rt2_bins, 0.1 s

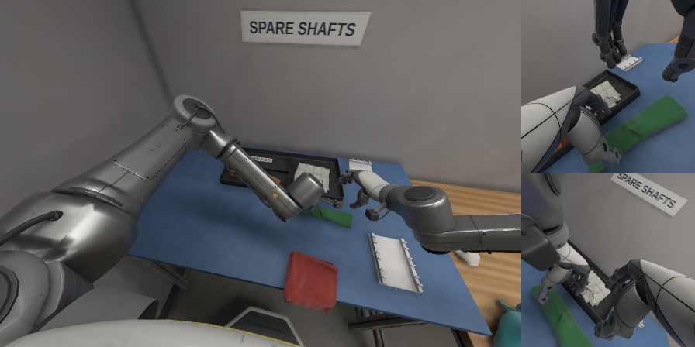R 547 -197 164, 28 13 -95, 90 32 30, 67, tips 12 9 134, 25 92 135, 7 93 136, -11 93 132. L 555 -105 75, 3 -14 -99, -99 16 -5, 66, tips 12 -10 134, 25 -93 135, 6 -92 135, -12 -94 131. Base. Head 12 46. Camera 135 15 635, 68 15 -72, 21 -98 0

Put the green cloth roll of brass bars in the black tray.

0 128 126 126 129 131 126 89 128 128 128 128 128 128 128 128 128 128 128 128 128 133 128 126 128 122 91 128 128 128 128 128 128 128 128 128 128 128 128 128 128 128 128 128
